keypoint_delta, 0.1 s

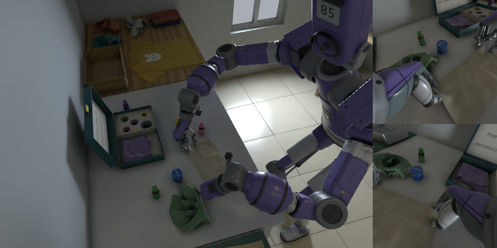R -26 948 772, 44 88 -17, -85 34 -40, 13, tips 15 27 125, 15 67 125, 7 43 73, -10 42 64. L 67 948 558, 28 88 37, 94 -34 9, 13, tips 15 -27 124, 15 -67 125, 6 -44 71, -10 -41 65. Base. Camera 971, -3 72 69, 100 5 0

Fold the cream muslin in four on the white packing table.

R500500500504498502496502498t500499499i499500500m500500501r500499501 L500500500504498500496501500t501500500i500499500m500500503r500501501 B500500500
